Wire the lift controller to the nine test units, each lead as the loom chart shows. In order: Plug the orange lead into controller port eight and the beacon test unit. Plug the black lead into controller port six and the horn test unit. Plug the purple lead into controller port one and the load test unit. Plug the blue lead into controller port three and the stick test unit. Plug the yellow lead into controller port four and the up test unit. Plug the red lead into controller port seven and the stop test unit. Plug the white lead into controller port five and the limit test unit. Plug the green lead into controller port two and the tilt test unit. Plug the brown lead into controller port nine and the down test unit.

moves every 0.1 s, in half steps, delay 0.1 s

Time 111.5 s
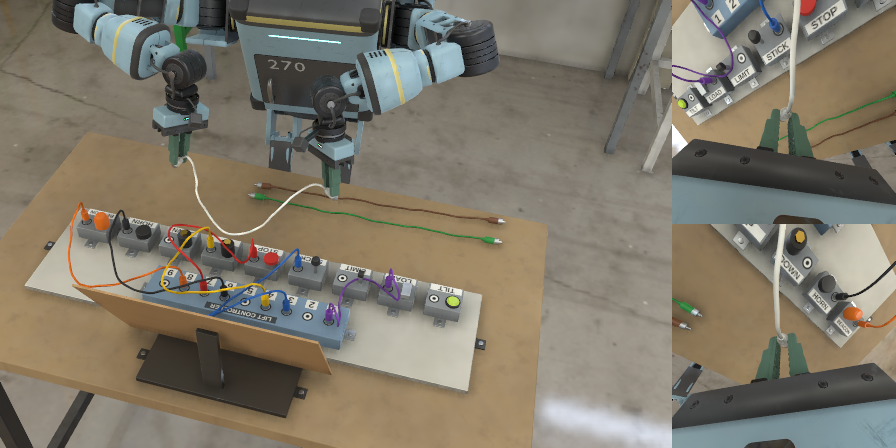C545 R437773559487597478428475435012e379711611 L522773541507597476444523580013e591702577

B501526538
B501520529
B501513519
B501506508
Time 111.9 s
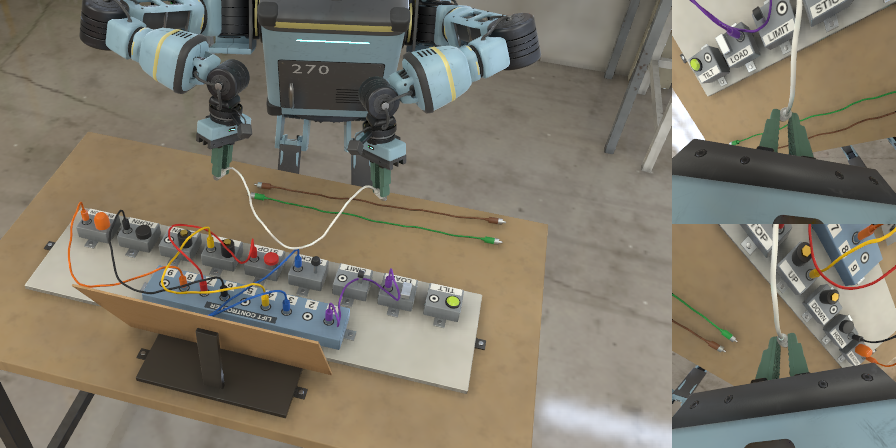C545 R457773552489597476435475429012e394711599 L543773542508597477437523574013e608702584

hold
hold
hold
hold
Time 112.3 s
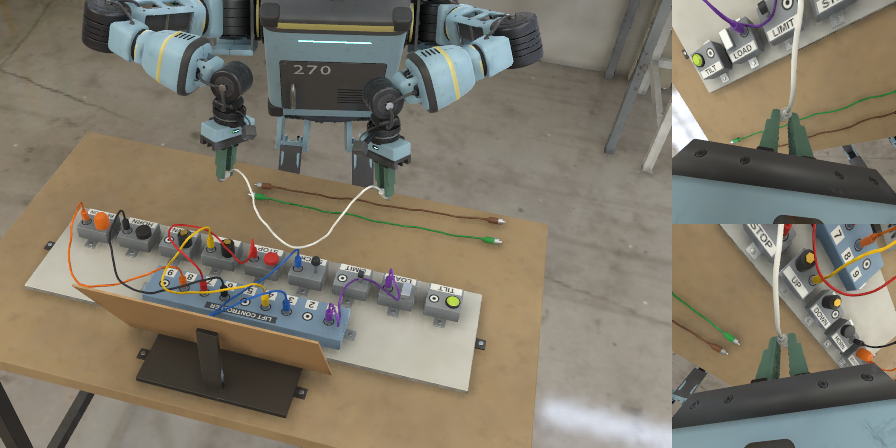C545 R457773552489597476435475429012e394711598 L543773542509597477437524574013e608702584

hold
hold
hold
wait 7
R509504464495504494500 L488506479495496507500
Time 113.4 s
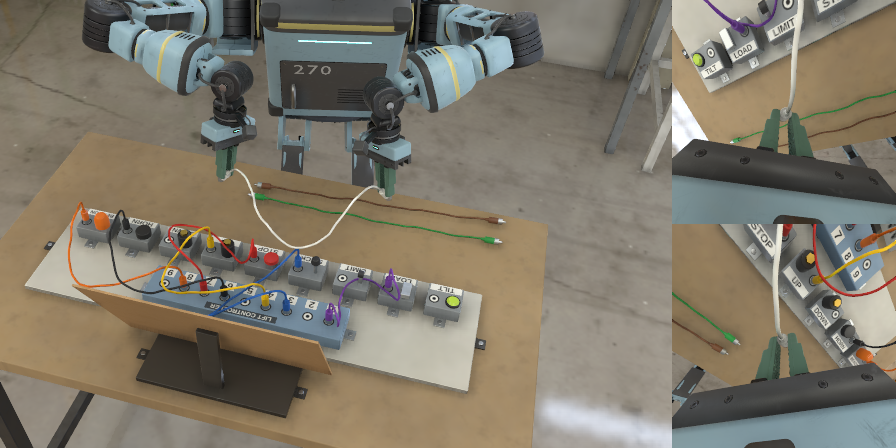C545 R457773552489597476435475428012e394711598 L543773542509597477437523574013e608702584

R520508425490510485500 L475510458490490516500
R529504394484518475500 L464508439484484524500
R534496379477524467500e517516477 L459500430477480532500
R535492371472526461500e519520476 L455496428473476539500
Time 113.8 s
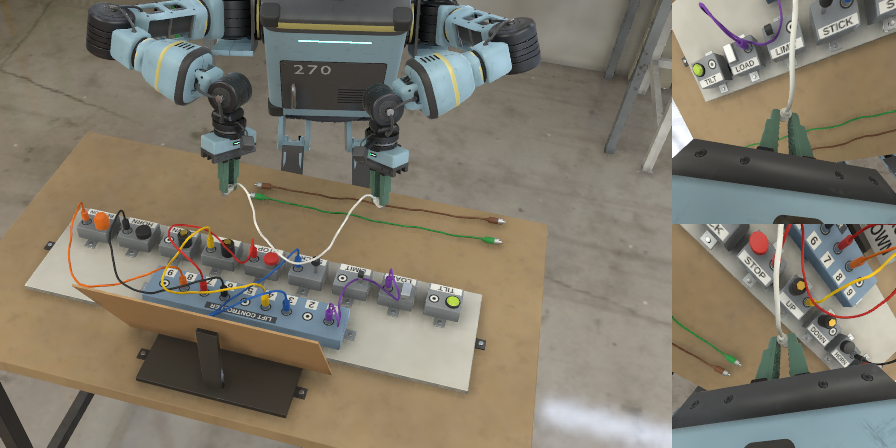C545 R462774535500595469425479437012e398714593 L537774532499595469428520566013e607706582

R535494371471528459500e518526474 L455498428471474543500
R533504372471528459500e525536471 L456508427472474542500e499530490
R533516372472526464500e532538467 L459520427474476538500e489534483
R527536380478520471500 L462538433479482528500
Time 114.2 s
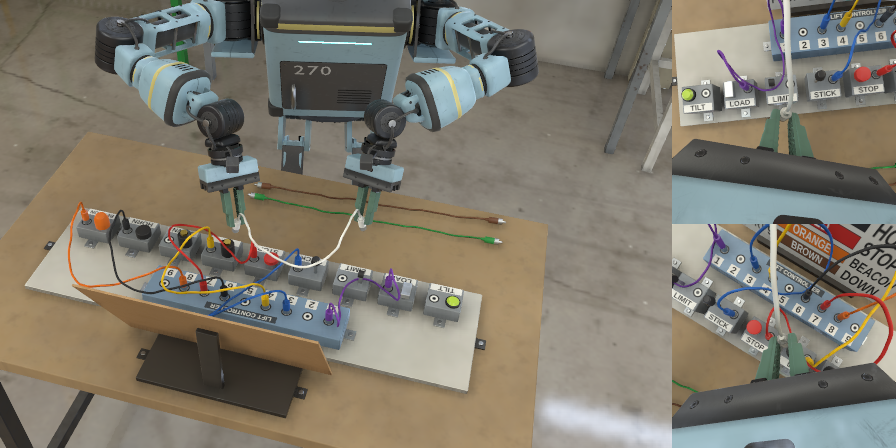C545 R469773508517584449410492457013e404721587 L528775517480584450413508548013e606713579

R522558393485514479500 L466558442486488520500
R514562417 L477560454
R509556443495502497500 L485552470
R504532471 L493532485498500501500
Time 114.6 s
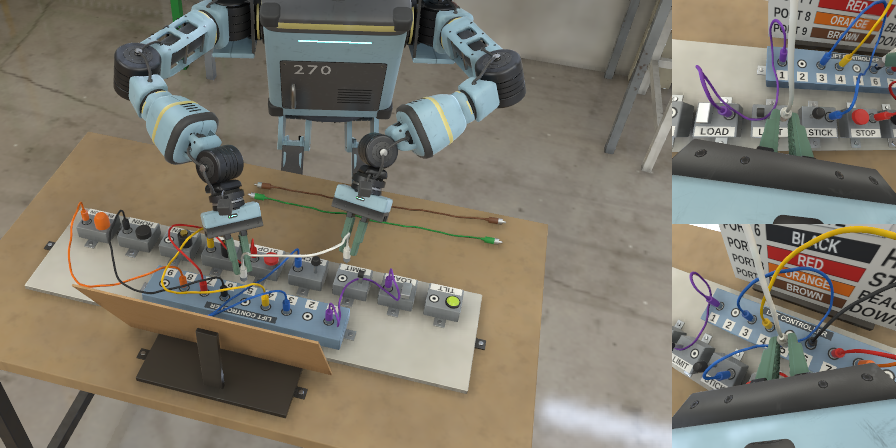C545 R473785487523577441407500464013e414731579 L522786505474577442409500541013e600723575

R501516489 L496516495
hold
hold
hold
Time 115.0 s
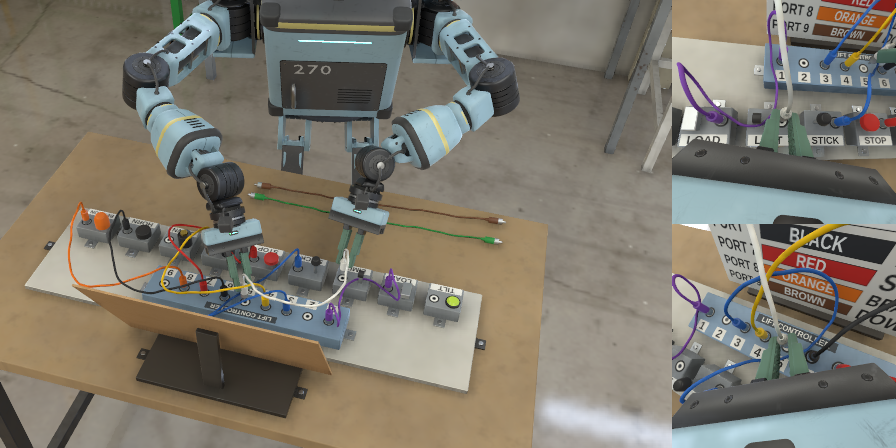C545 R473788485523576440407500464013e415733579 L521789504474577441409500541013e599725575

hold
hold
hold
hold
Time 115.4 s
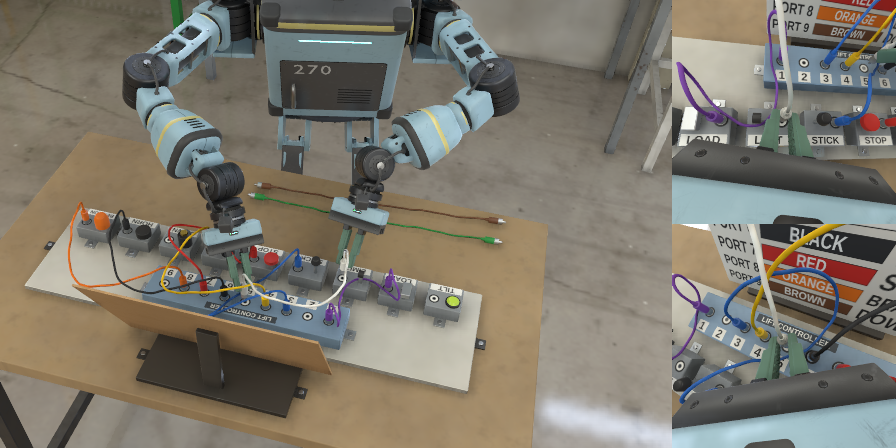C545 R474788485523577440407500464013e415733579 L521789504474577441409500541013e599725575

hold
hold
hold
R500502500 L500502500
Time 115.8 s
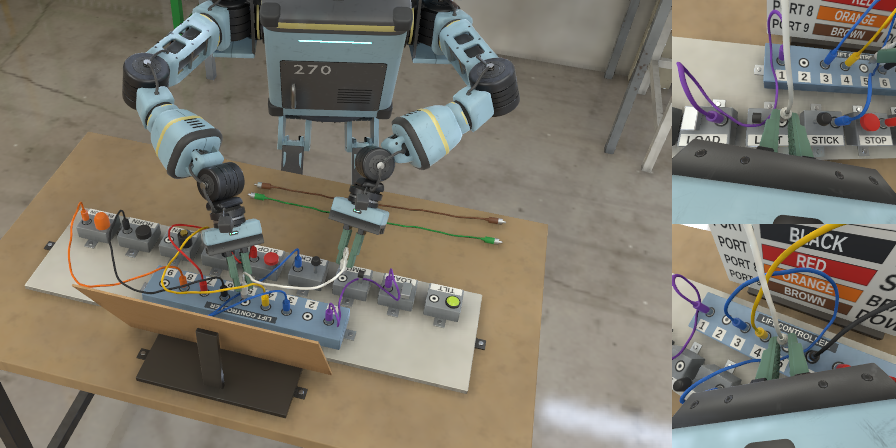C545 R474788485523577440407500464013e415733579 L521789504474577442409500541013e599725575

R501506502 L498508501503500500500e497498500
R500512503 L498514504504500502500e496502498
R500512503497500500500 L500514503e496502498
R500512500 L498514501e500506500
